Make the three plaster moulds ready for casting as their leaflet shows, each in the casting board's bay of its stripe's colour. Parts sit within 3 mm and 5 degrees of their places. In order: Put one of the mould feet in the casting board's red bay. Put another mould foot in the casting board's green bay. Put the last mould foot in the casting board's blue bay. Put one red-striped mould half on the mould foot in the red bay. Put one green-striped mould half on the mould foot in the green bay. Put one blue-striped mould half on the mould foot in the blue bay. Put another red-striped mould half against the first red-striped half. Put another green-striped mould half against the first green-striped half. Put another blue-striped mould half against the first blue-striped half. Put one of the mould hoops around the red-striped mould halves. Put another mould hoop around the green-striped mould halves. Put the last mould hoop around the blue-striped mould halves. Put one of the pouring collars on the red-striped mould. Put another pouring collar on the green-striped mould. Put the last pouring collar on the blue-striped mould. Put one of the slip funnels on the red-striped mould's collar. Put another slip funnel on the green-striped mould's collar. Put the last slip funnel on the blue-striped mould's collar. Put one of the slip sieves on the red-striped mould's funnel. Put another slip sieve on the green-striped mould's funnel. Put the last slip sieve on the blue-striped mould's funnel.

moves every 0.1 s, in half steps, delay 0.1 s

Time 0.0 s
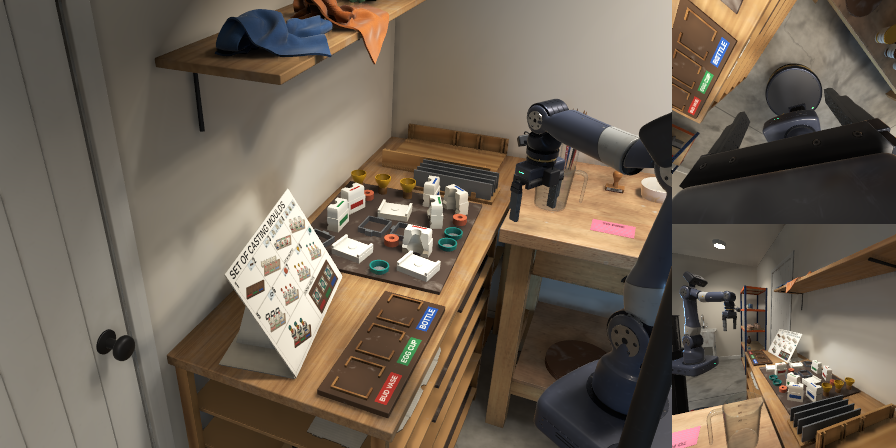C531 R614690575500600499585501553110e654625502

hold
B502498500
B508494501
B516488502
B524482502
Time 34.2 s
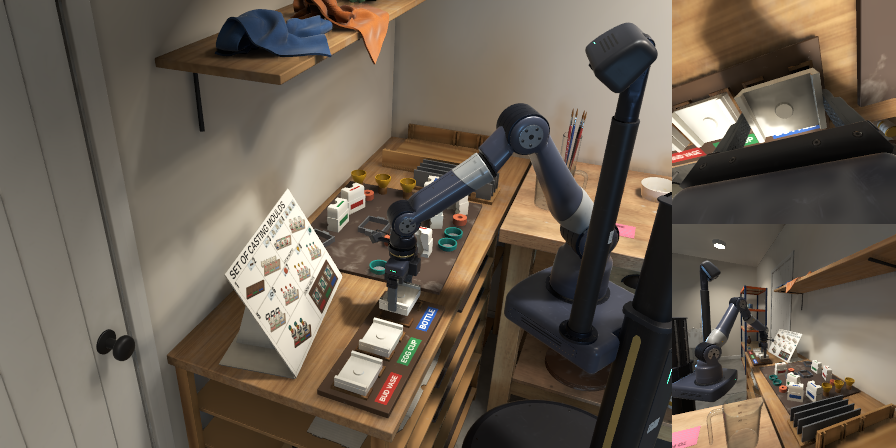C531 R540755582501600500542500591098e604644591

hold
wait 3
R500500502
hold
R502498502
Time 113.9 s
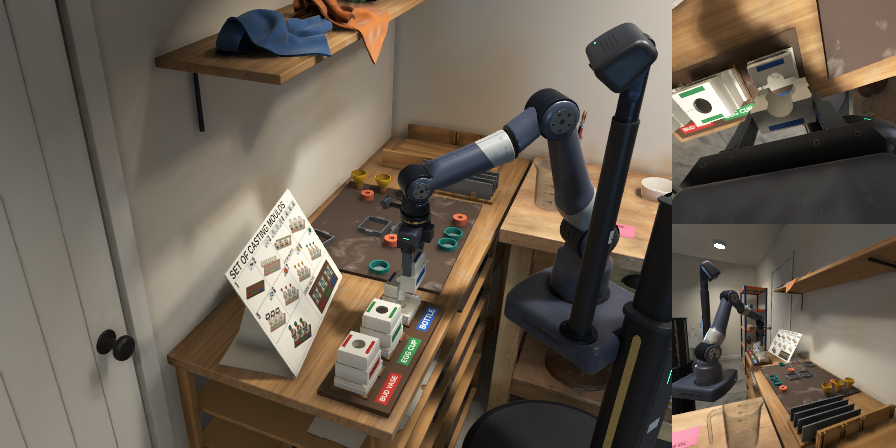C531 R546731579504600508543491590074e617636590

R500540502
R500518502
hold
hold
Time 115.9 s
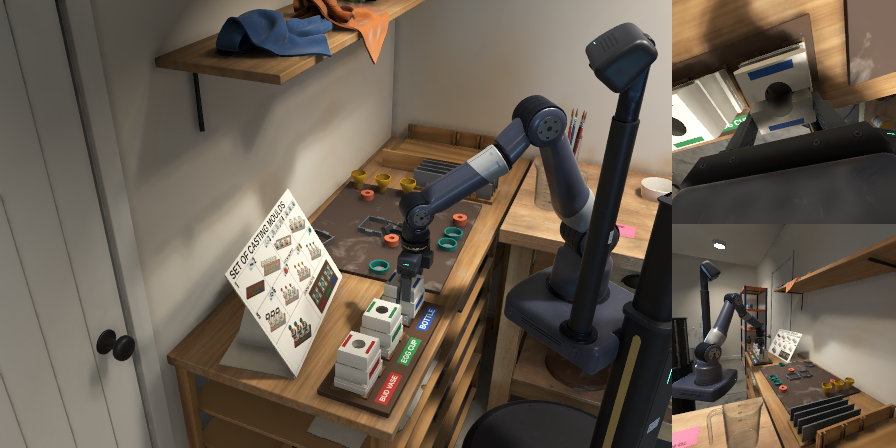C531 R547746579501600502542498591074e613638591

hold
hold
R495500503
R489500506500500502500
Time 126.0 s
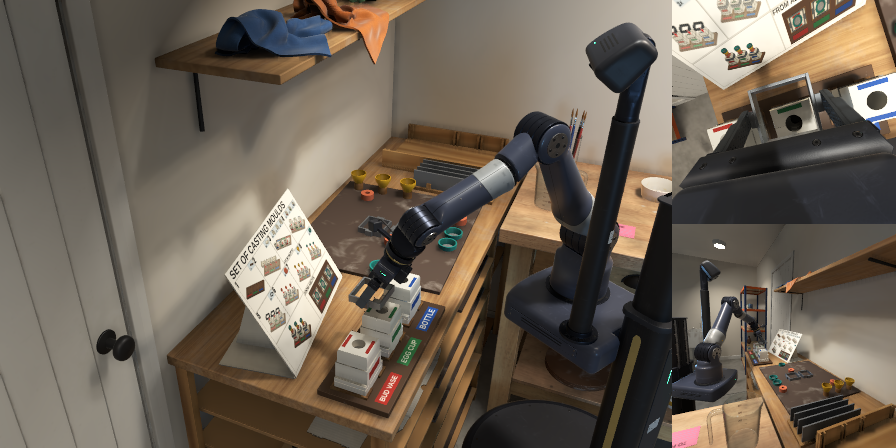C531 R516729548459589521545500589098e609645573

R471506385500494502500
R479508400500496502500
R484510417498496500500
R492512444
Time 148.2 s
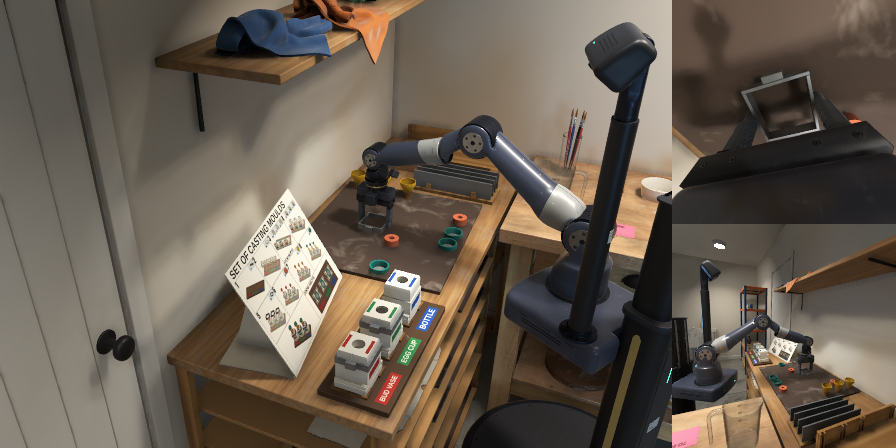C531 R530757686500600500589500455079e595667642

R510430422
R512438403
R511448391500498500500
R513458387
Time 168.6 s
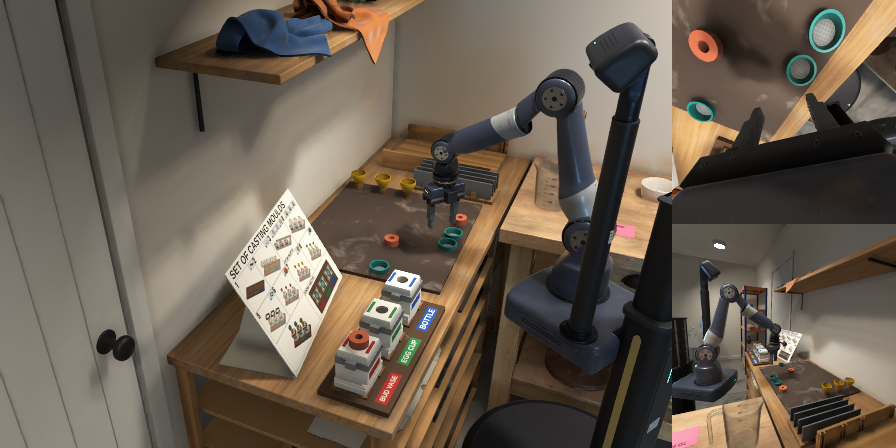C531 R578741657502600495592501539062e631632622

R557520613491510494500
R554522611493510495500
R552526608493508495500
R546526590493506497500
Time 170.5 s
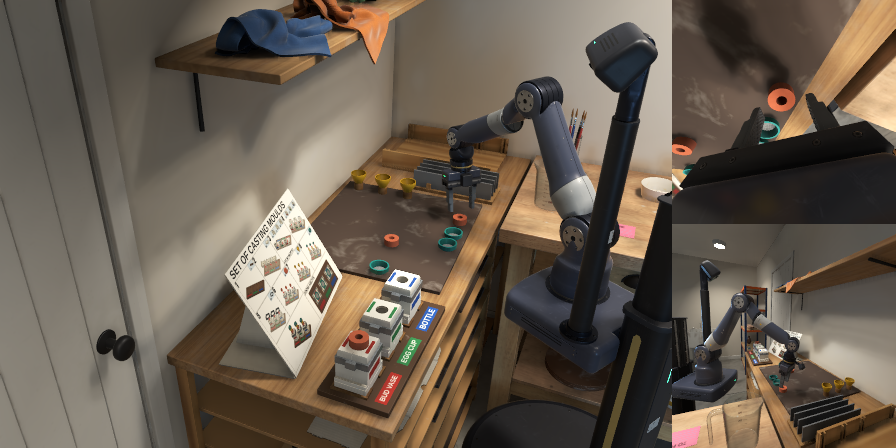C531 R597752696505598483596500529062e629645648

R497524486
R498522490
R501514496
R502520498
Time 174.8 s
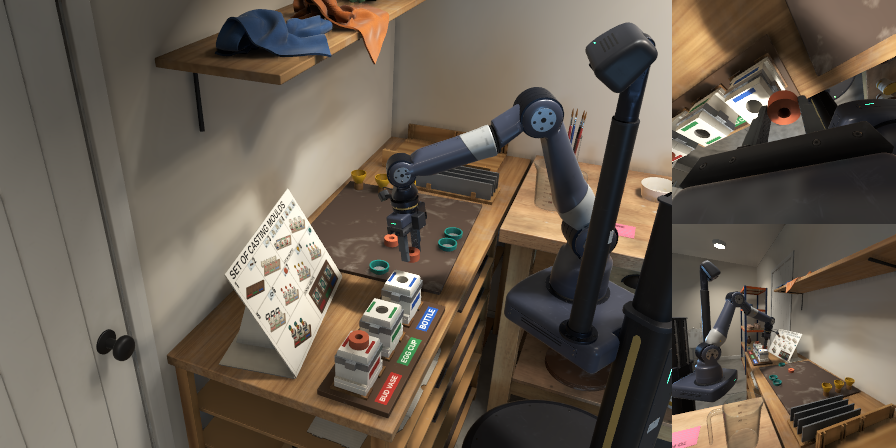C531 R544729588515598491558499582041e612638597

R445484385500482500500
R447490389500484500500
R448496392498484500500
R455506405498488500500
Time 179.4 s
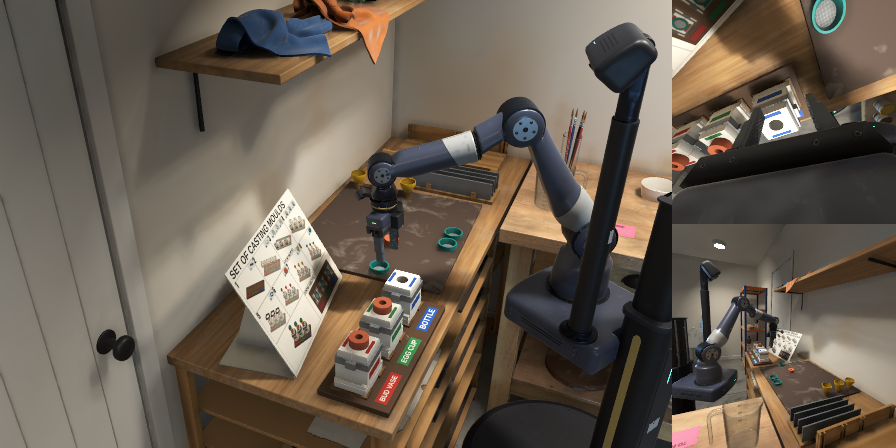C531 R533732604508599494555500584062e606642602

R517532629506512507500
R517530627505512505500
R519532625505512505500
R519534625505510505500
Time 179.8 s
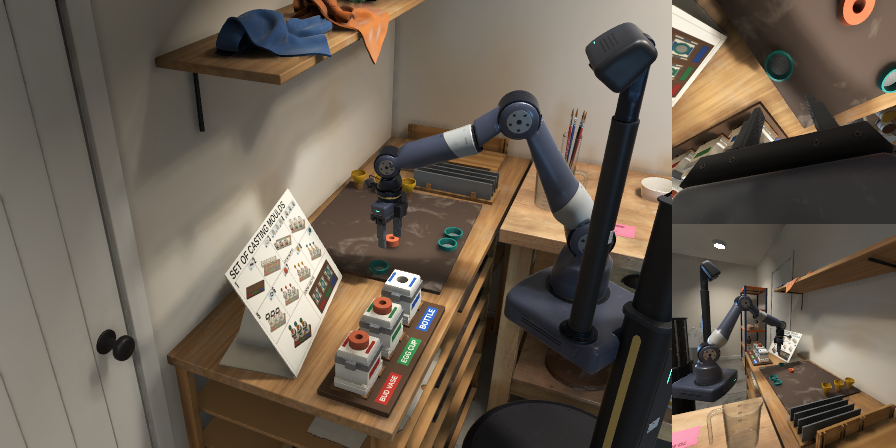C531 R537740631504600497562500578062e607642613

R518534621505510503500
R518536621505508503500
R516536603503506503500
R513532581503506503500
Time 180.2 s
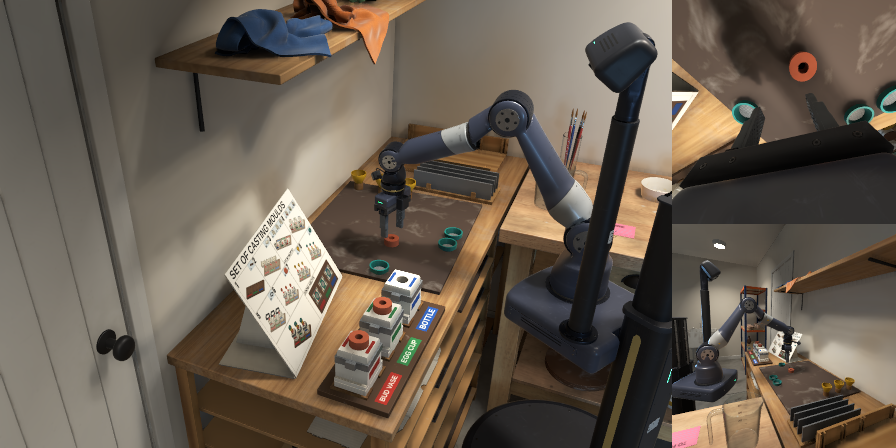C531 R540748656501600498567500574062e605647625

R508528556
R506524536502502502500
R505512515
hold
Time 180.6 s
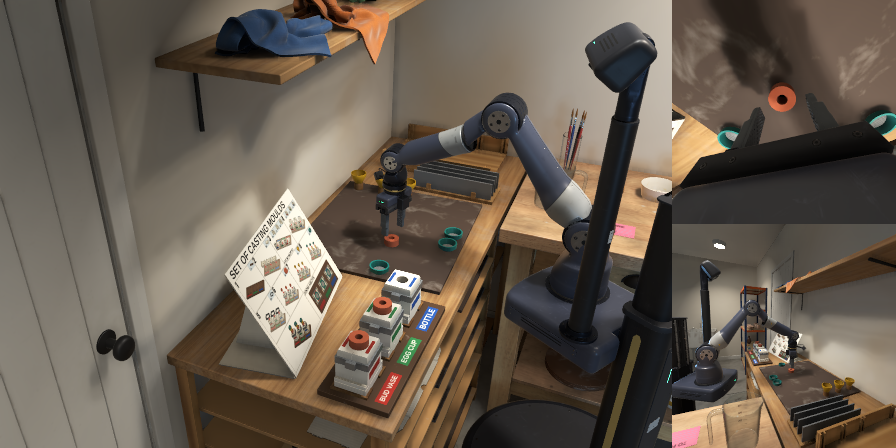C531 R541753665500600500568500573062e604650630

hold
hold
R502500500
hold
R500506498
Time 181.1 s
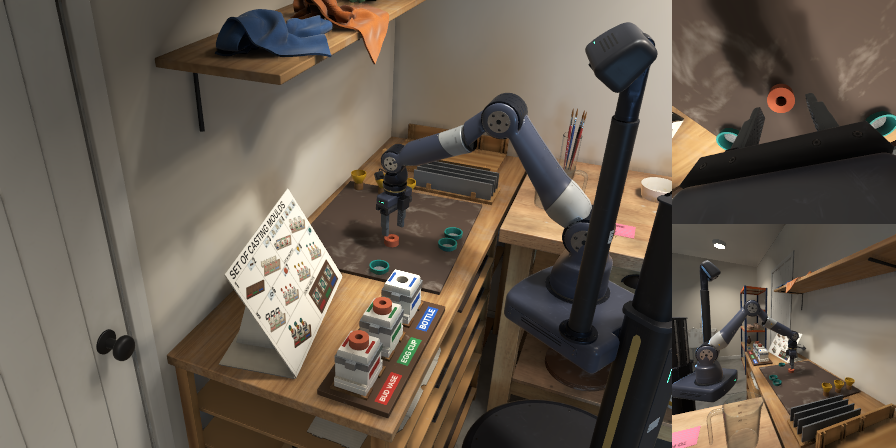C531 R541753665500600500568500573062e604650630

R497518497
R497532497
R500542498
R502536500
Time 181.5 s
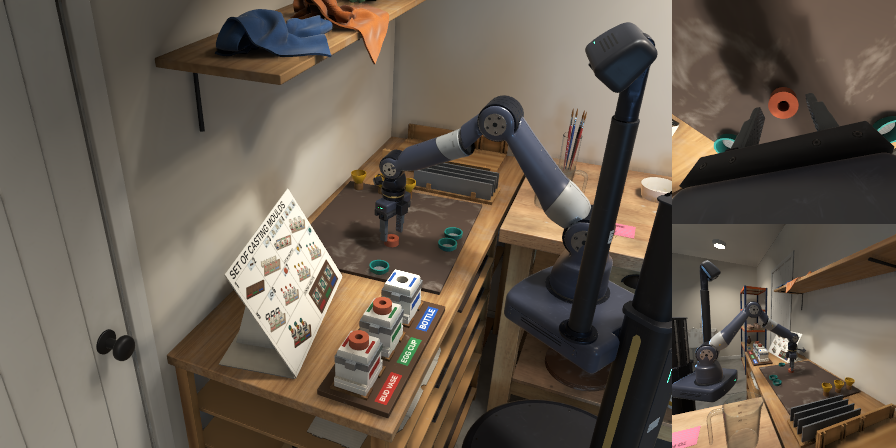C531 R540760665500600500568500573062e601653631

R502522500
R502508500
hold
hold
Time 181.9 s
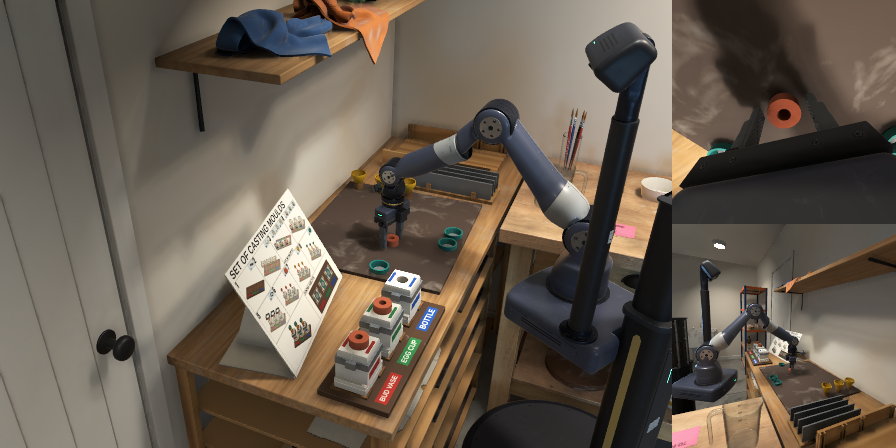C531 R540763664500600500568500573062e600654631

hold
hold
hold
R503496497
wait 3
R502500500500500500460
R502500500500500500460
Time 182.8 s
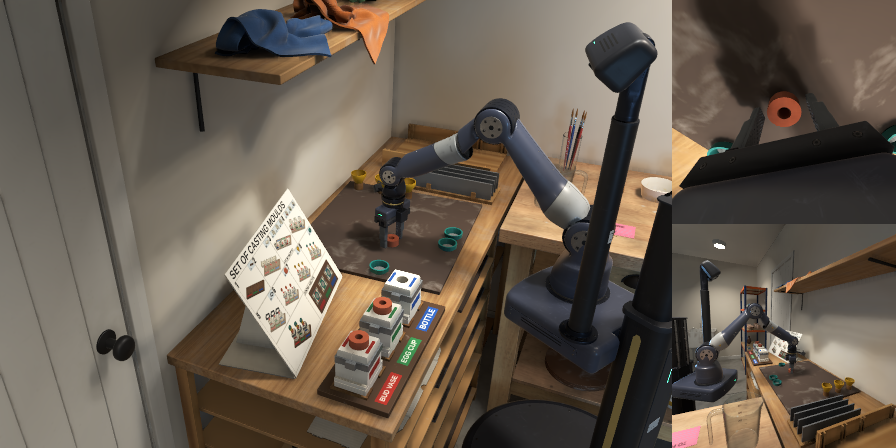C531 R541763664500600500568500573059e600654631

R502498500500500500460
R502498502500500500460
R502498502500500500460
R504498499500500500490
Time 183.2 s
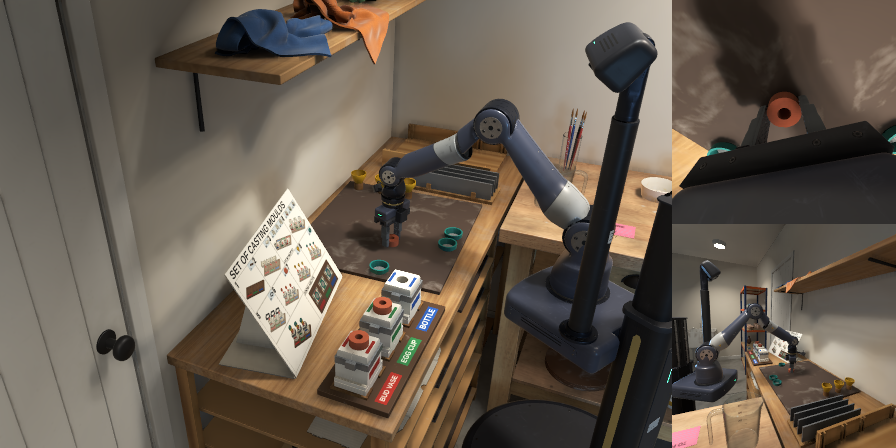C531 R540763664500600500568500573043e600654631

R504498499500500500490
R502498500500500500490
hold
hold
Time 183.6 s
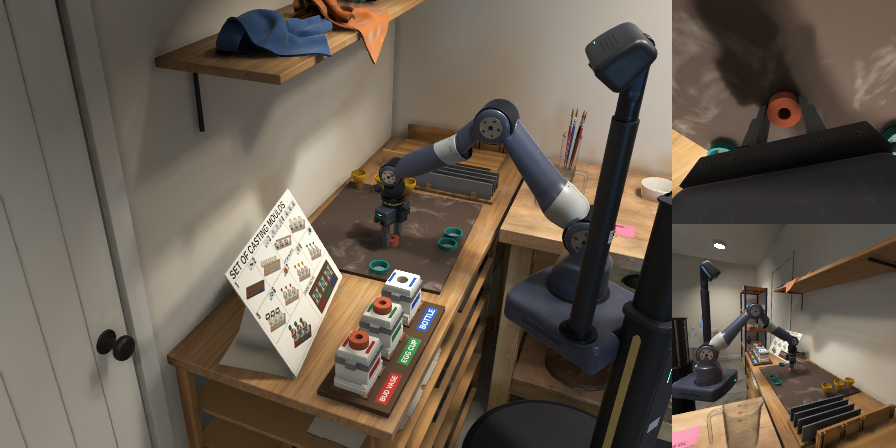C531 R540763664501600500568500573043e600654631

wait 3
R503480495
R503462485
R502446461500496502500
R503438436500494500500
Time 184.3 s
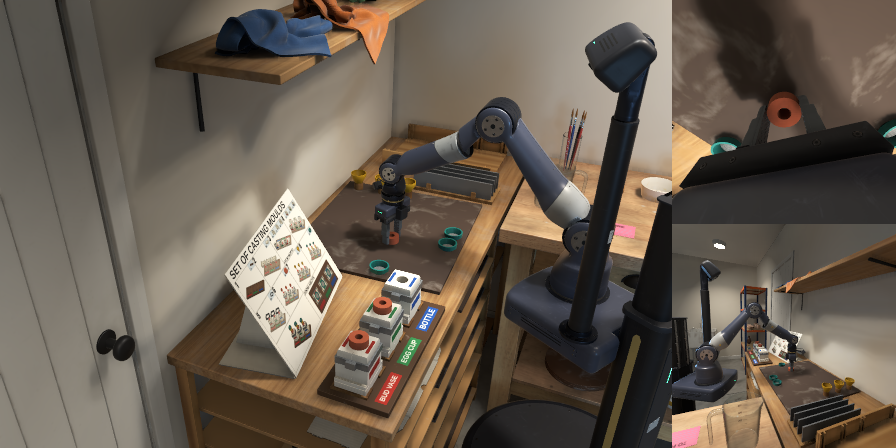C531 R540758662500600500568500573043e602650628

R503436411500492500500
R503444397500490500500
R502450387498488500500
R502458387498488498500
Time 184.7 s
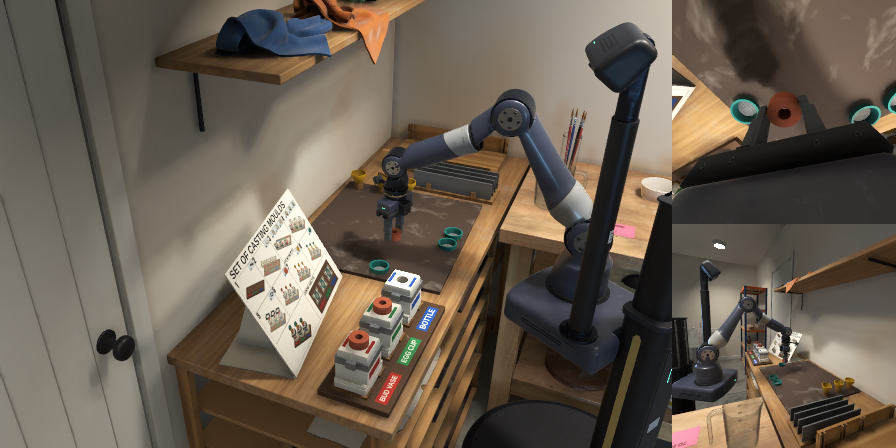C531 R540745642500600500563500578043e609642616

R502462387500486498500
R500466387500482500500
R502468385498482500500
R502468383498486500500
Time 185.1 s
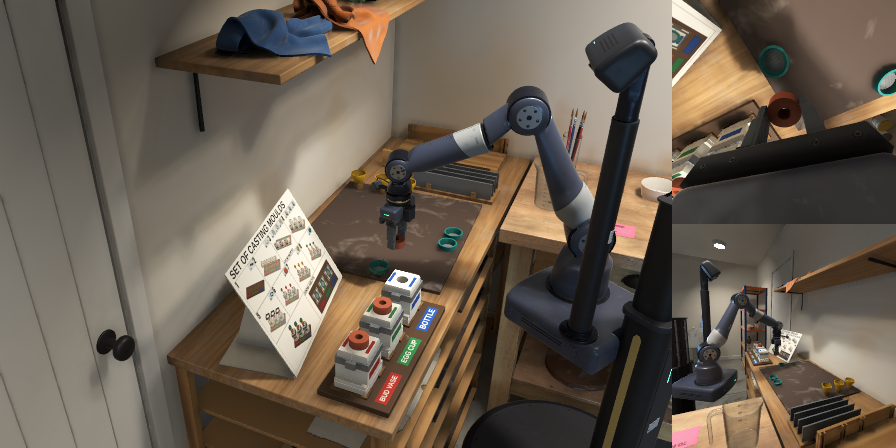C531 R540737618500600501553499585043e613637605

R502472383498488500500
R501476389498488500500
R502482403498490498500
R502490422498494498500
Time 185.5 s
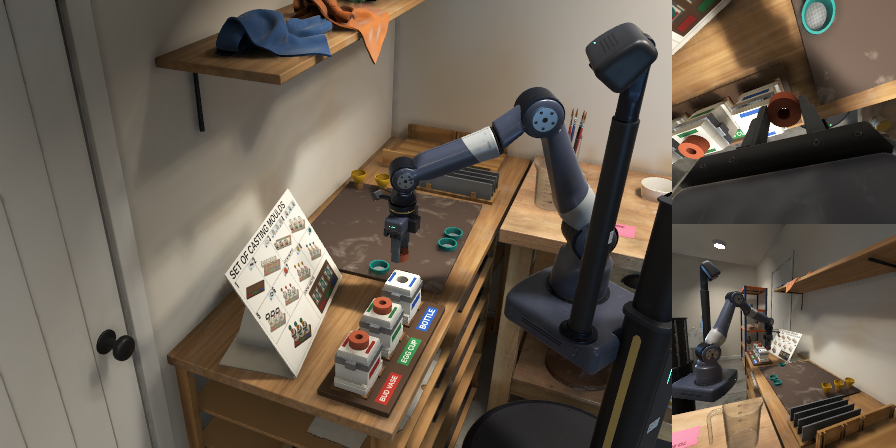C531 R540732593501600500545500589043e615636596

R500502445498496500500
R501508467
R503506483
R501502496500500500500
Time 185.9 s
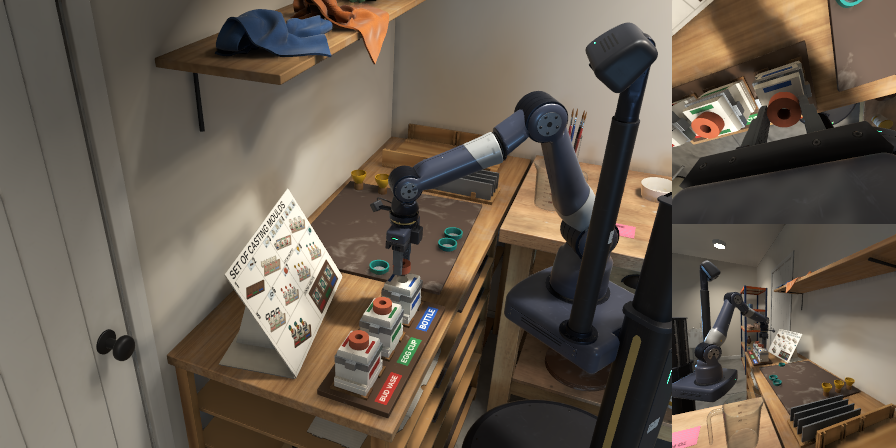C531 R540733582501600500543500590043e614637593

hold
R502498502
R502498502
R504506501500500502500
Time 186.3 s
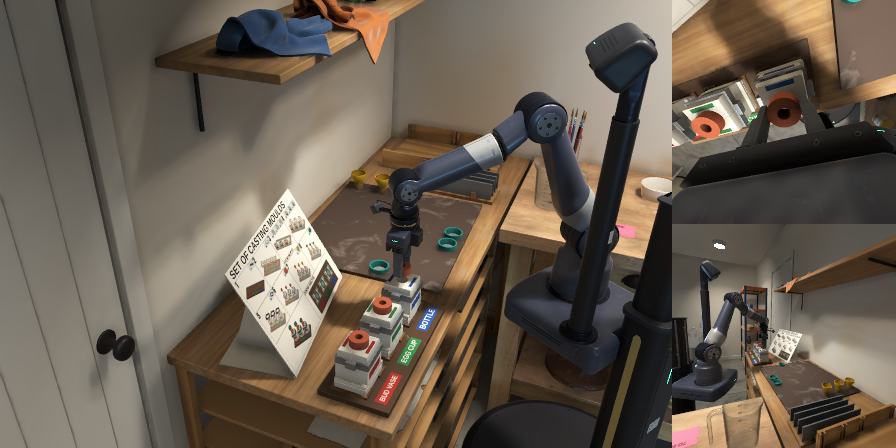C531 R540733582501600500543500590043e614637593

R506514501503500503500
R504514499
R502512500
R502516502
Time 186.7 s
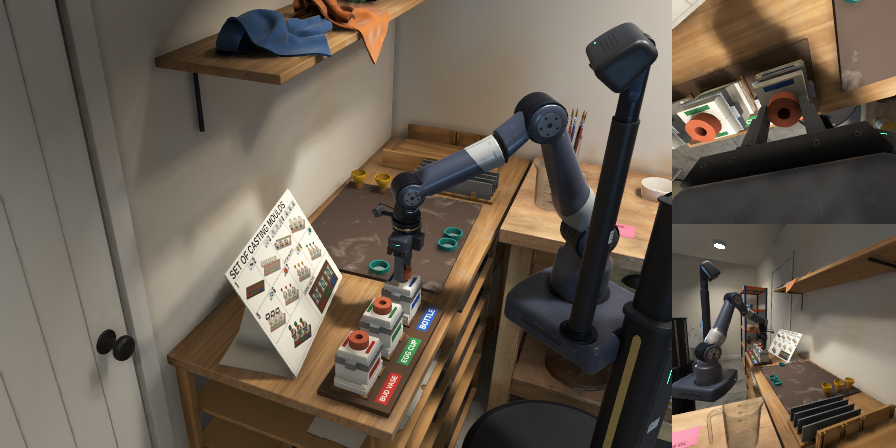C531 R540736582500600501543499590043e614637592

R502518502
R502512502
hold
hold
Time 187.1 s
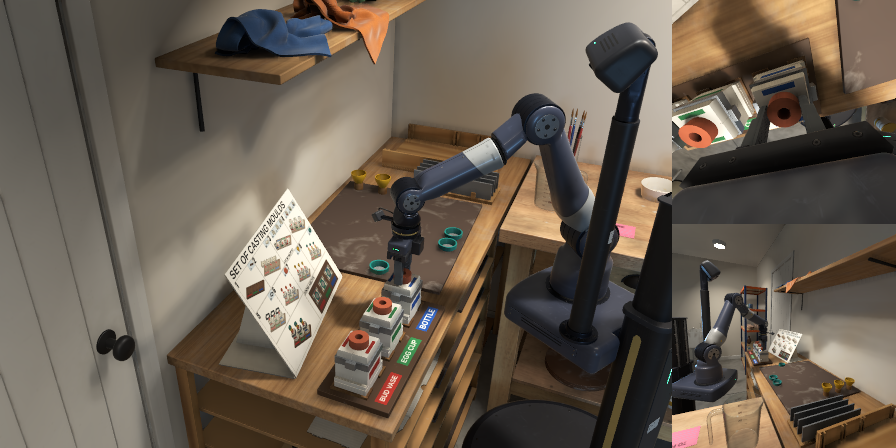C531 R540738582499600501543500590043e613638592

R502502502500500500519
hold
hold
hold
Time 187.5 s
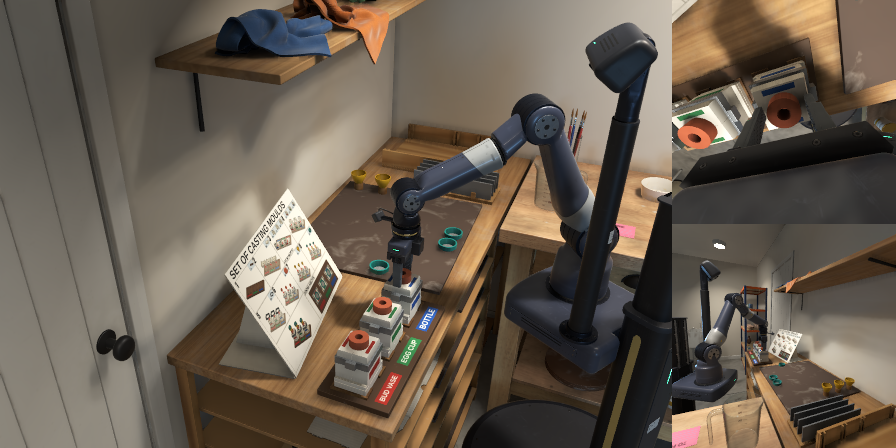C531 R540739582500600501543500590062e613638592

hold
hold
R502480500
R501458504
R498436521500500502500
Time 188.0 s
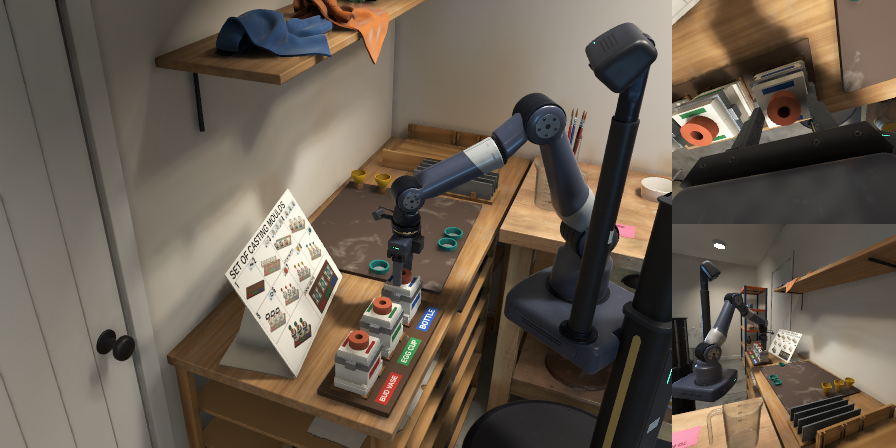C531 R540735582500600501543500590062e615637593

R495426542501502504500
R492442577504504507500
R487466609506504511500
R484490624506504511500
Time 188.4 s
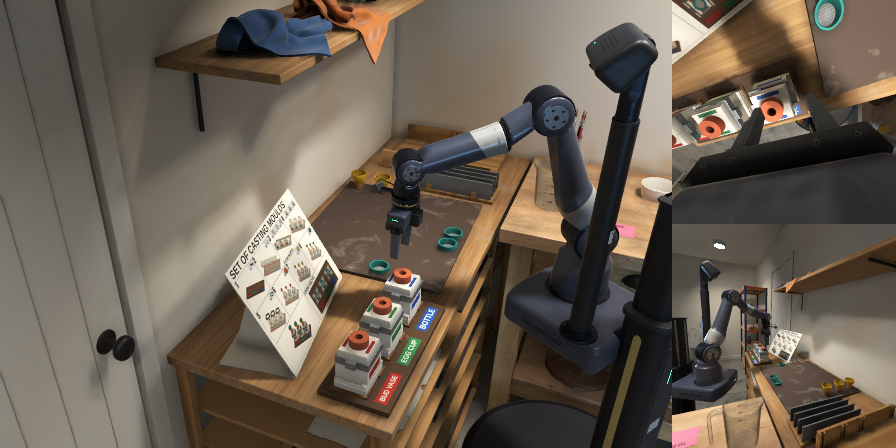C531 R538723598494600503545500589062e620634598

R484504626507506513500
R484512626507506515500
R484512626510506516500
R483512629510506516500
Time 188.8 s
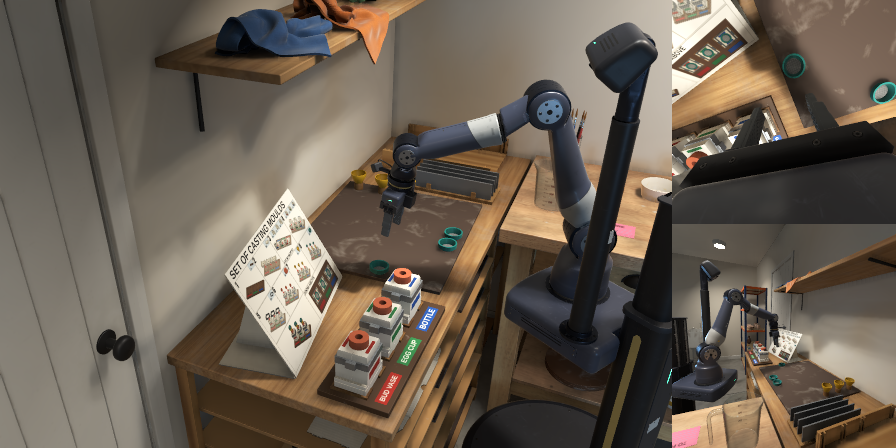C531 R534725625484598509549500587062e620634606

R484512626510506518500
R483512629512508518500
R482512627512508518500
R482512627512508518500
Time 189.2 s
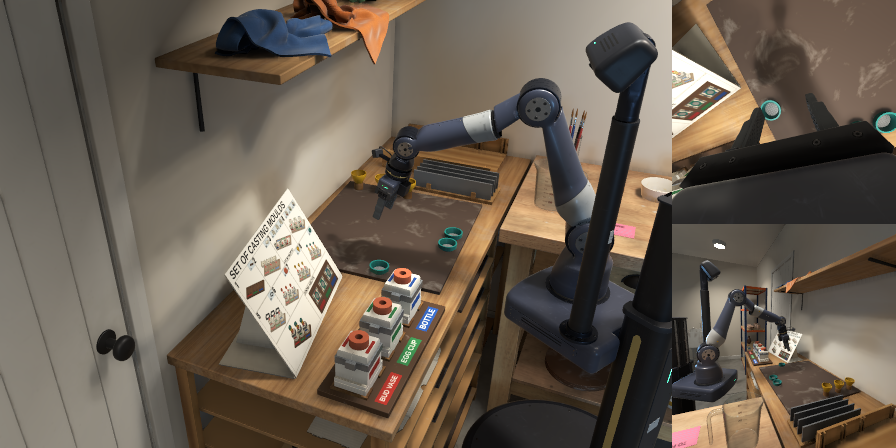C531 R530727652473595517553500585062e618636615

R484510626512508520500
R484512628514506519500
R483512629514506517500
R482510627512508518500
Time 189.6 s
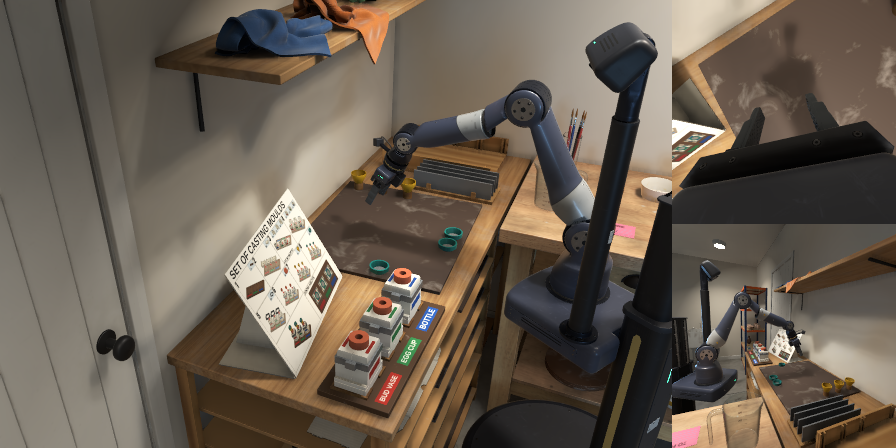C531 R527730680462589527557500582062e614641625

R484510626512508518500
R484510626514508517500
R484510624514508517500
R484510624514506516500
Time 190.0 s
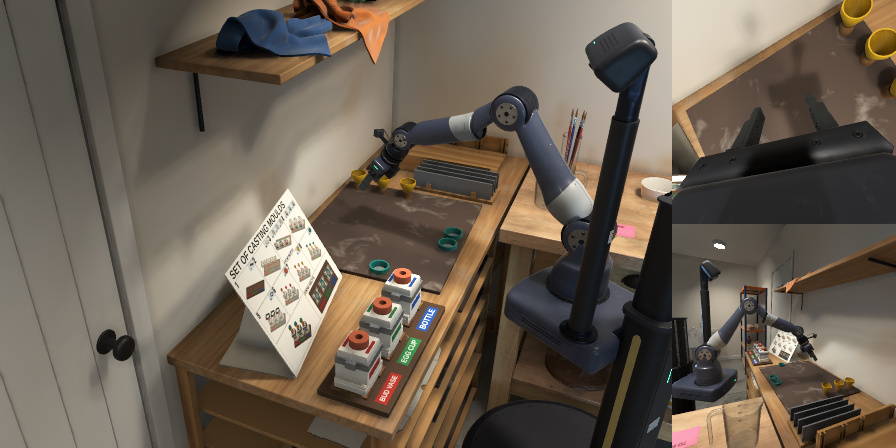C531 R523733708453580537562500578062e610649638

R486510624512506516500
R484512624512506516500
R484514626511506514500
R485516622511506512500
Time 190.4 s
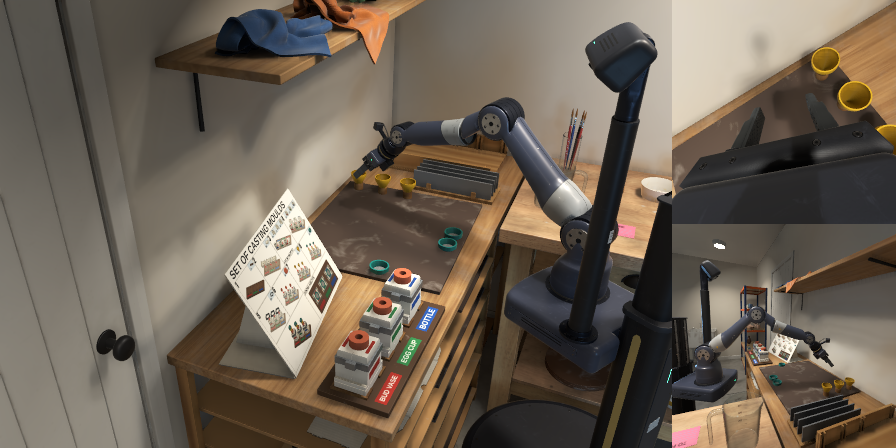C531 R520736735448572545565500576062e606663652

R487518613511506512500
R488520597508504510500
R490520578506502509500
R492518551505502505500
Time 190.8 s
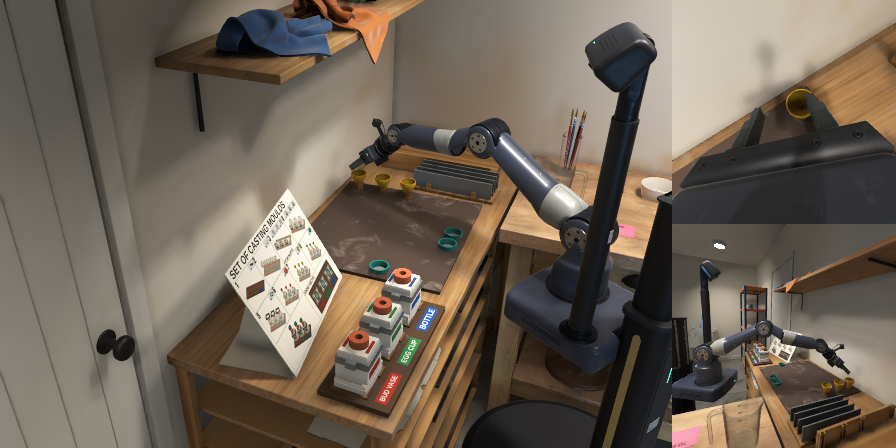C531 R517740757444566551568500574062e603682664

R496516529
R499510513
R501502504
hold
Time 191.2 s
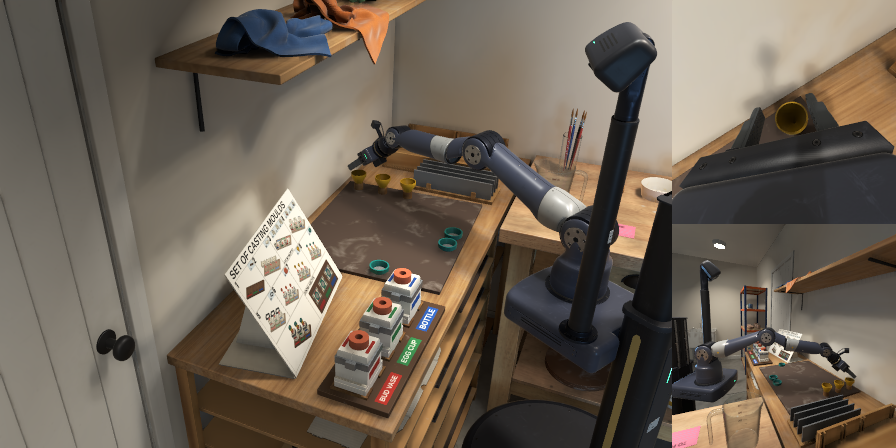C531 R517743761444565552568500573062e602689666

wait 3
R502498498
hold
R502498498
hold
hold
R505512503500500502510
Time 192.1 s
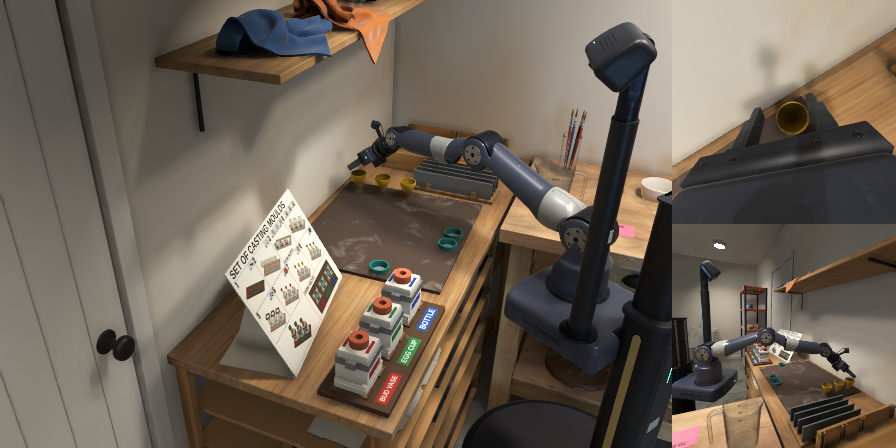C531 R516743761444565552568500573062e602689666

R507526505
R507538503500500500500
R504536499
R504530499
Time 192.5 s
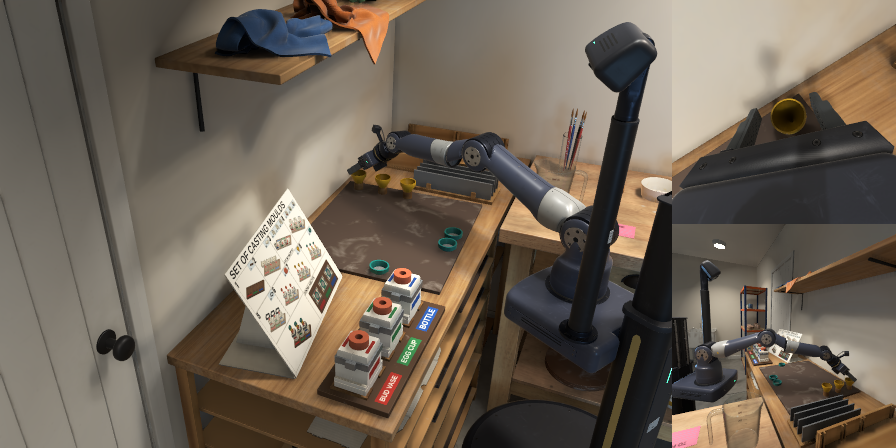C531 R517749761444564552568500573072e602692667

R502514500
hold
hold
hold
